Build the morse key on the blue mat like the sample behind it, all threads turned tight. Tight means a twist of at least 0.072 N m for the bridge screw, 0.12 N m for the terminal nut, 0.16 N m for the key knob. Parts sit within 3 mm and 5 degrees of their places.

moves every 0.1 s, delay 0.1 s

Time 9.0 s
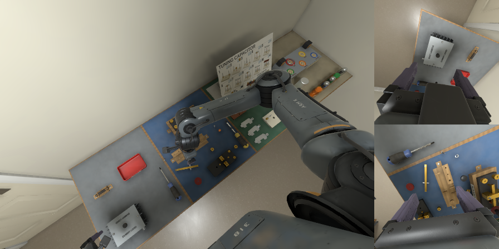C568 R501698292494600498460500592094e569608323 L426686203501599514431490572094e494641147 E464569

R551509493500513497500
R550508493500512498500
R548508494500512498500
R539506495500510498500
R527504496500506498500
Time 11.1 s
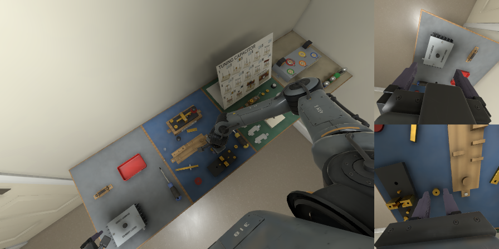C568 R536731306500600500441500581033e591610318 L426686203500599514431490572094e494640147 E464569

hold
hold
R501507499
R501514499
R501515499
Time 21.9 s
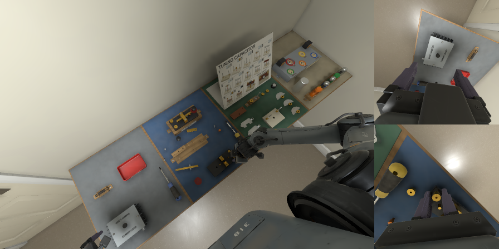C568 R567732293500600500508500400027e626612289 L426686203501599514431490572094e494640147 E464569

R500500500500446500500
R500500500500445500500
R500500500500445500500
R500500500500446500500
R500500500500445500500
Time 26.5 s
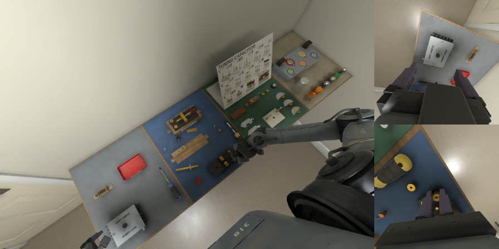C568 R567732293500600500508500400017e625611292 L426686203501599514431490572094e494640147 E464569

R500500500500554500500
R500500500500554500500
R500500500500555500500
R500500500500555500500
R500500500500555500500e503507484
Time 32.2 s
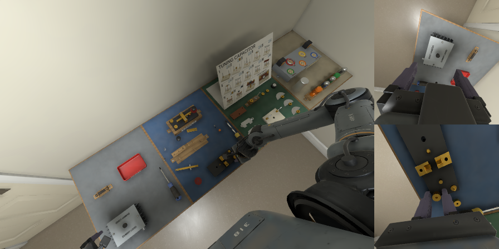C568 R567732293500600500456500590027e618605306 L426686203501599514431490572094e494640147 E464569

hold
hold
hold
hold
hold
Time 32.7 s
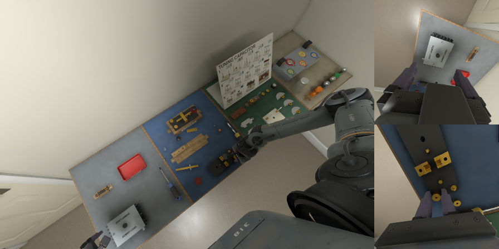C568 R567732293500600500457500590018e618605306 L426686203501599514431490572094e494640147 E464569

R500500500501505500500
R500500500500525500500
R500500500500545500500
R500500500500553500500
R500500500500555500500
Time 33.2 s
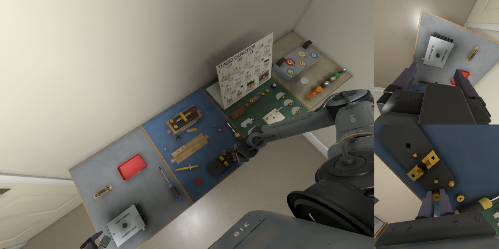C568 R567732293500600500492500600017e619606304 L426686203501599514431490572094e494640147 E464569

R500500500500555500500
R500500500500555500500
R500500500500555500500
R500500500500555500500
R500500500500555500500
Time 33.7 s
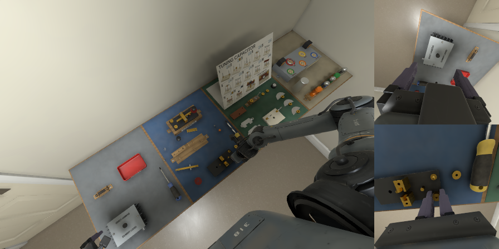C568 R567733293500600500583500556017e622607300 L426686203501599514431490572094e494640147 E464569

R500500500500554500500
R500500500500554500500
R500500500500555500500
R500500500500555500500
R500500500500555500500
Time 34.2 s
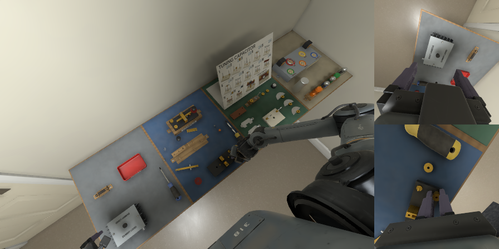C568 R567733293500600500590500457017e624610296 L426686203501599514431490572094e494640147 E464569

R500500500500555500500
R500500500500555500500
R500500500500555500500
R500500500500555500500e503503491
R500500500500555500500
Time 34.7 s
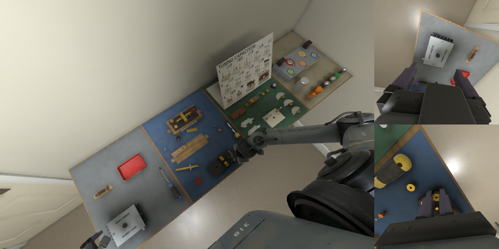C568 R567733293500600500508500400017e626612289 L426686203501599514431490572094e494640147 E464569

R500500500500554500500
R500500500500554501500
R500500500500555500500
R500500500500555500500
R500500500500555500500
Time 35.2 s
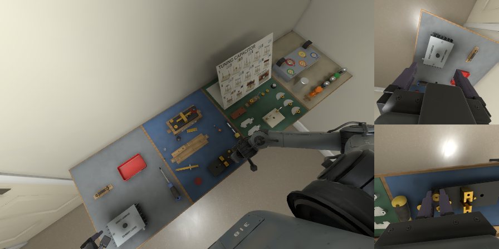C568 R567733293500600500417500444017e628616282 L426686203501599514431490572094e494641148 E464569

R500500500500555500500
R500500500500554500500
R500500500500554500500e499512473
R499500500500555500500
R499500500500555500500e492518457
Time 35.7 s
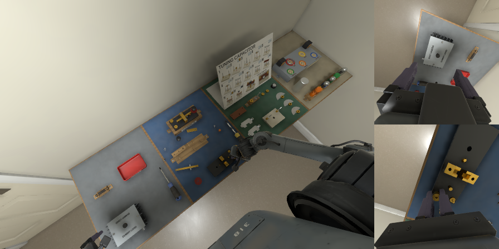C568 R568733293500600500410500543017e629622268 L426686203501599514431490572094e494641147 E464569

R499500500500549500500e488519453
R500500500500529500500
hold
hold
hold
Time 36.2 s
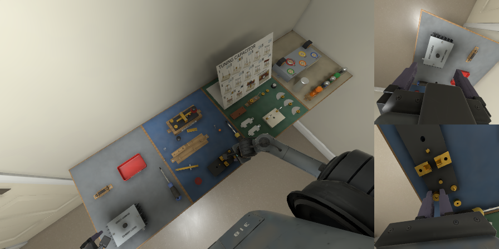C568 R568733293500600500457500590017e625628251 L426686203501599514431490572094e494640147 E464569

R500500500500500500510
hold
hold
hold
hold
R499500500
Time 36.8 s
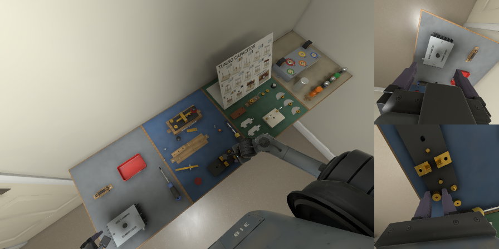C568 R568733293500600500457500590027e625628251 L426686203501599514431490572094e494640147 E464569

R499500500500494500500e500500499
R500500500500474500500e503497507
R500500500500455500500
R500500501500447500500
R500500501500446500500
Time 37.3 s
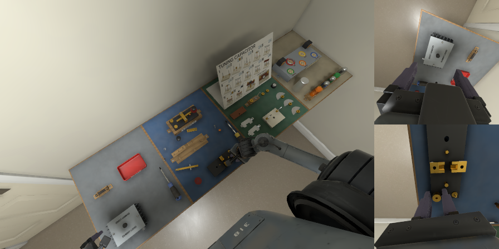C568 R567733293500600500421500561027e626627256 L426686203501599514431490572094e494640147 E464569

R500500500500445500500
R500500500500445501500
R500499500500446500500
R500499500500446500500
R500500499499445500500
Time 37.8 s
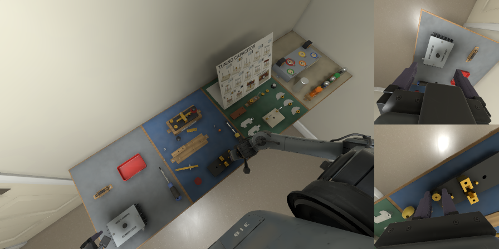C568 R567733293500600501408500462027e629619274 L426686203501599514431490572094e494640147 E464569

R501500500500446500500
R500500500500446500500
R500500500500445500500
R500500501500445500500
R500500500500445500500
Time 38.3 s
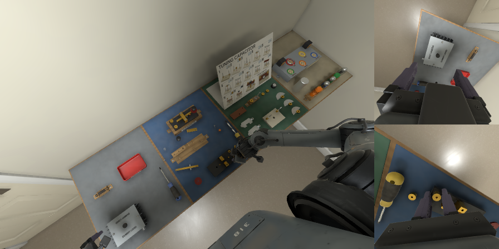C568 R567733293500600500487500401027e627614285 L426686203501599514431490572094e494640147 E464569

R500500500500446500500
R500500500500446500500
R500500500500445500500
R500500499500445500500
R500500500500446500500
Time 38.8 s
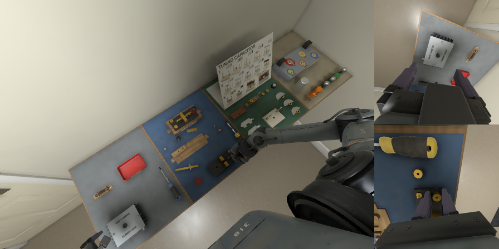C568 R567733293500600500580500439027e625611293 L426686203501599514431490572094e494640147 E464569

R500500500500446500500
R500500500500445500500
R500500500500445500500
R500500500500446500500
R500500500500445500500
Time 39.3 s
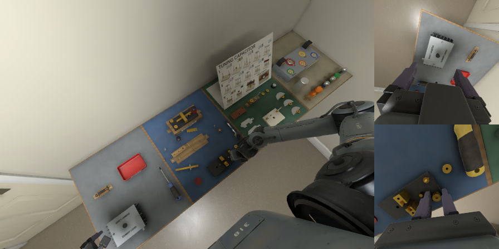C568 R567733293500600500592500538027e623609298 L426686203501599514431490572094e494640147 E464569

R500500500500445500500
R500500500500445500500
R500500500500446500500
R499500500500446500500
R499500500500445500500e492494512
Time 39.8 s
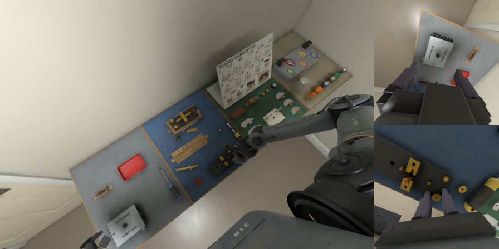C568 R568733293500600500513500599027e620607302 L426686203501599514431490572094e494640147 E464569

R500500500500450500500
R500499501500471500500
R501500499499491500500
hold
R500500500500500500500
